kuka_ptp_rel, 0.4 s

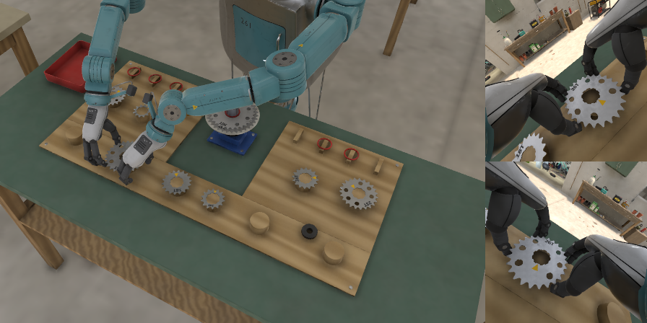R joints 103 13 -108 49 97 -39 31, 724 -73 39, -6 22 -97, 98 20 -1, 56, tips 15 11 124, 24 83 125, 6 82 125. L joints 100 8 -101 52 74 -47 57, 715 26 38, -2 -23 -97, -100 2 2, 57, tips 14 -11 124, 24 -83 125, 6 -82 125. Torso joints 217. Base. Camera 1103 658 960, -49 -37 -79, -61 79 2

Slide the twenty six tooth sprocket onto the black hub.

R: PTP_REL {A1 1.58, A2 0.53, A3 0.81, A4 1.03, A5 -0.05, A6 -1.72, A7 0.39}
R: GRIP(55.9)
L: PTP_REL {A1 1.48, A2 0.42, A3 1.03, A4 0.87, A5 0.63, A6 -1.81, A7 -0.42}
L: GRIP(55.7)
L: SET_thumb({thumb_x 1.1, thumb_y -0.8, thumb_z -0.1})
L: SET_index({index_x -0.1, index_y 1.0, index_z 0.0})
